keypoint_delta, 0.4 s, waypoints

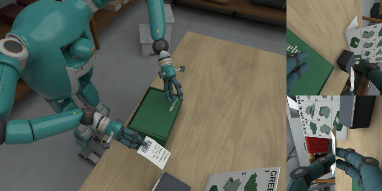R -13 714 386, 89 27 -36, -25 96 10, 0, tips 0 -5 145, 12 7 146, -12 8 146. L 132 698 594, 28 64 -71, 24 -77 -60, 88, tips 0 53 146, 12 -52 147, -12 -52 147. Base. Camera 1674, -1 75 66, 100 1 0

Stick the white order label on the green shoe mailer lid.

R503504593504499511504499511t500510495i500493496m500494497 L500500500501496497499503503t500500500i500500500m500500500 B500500500
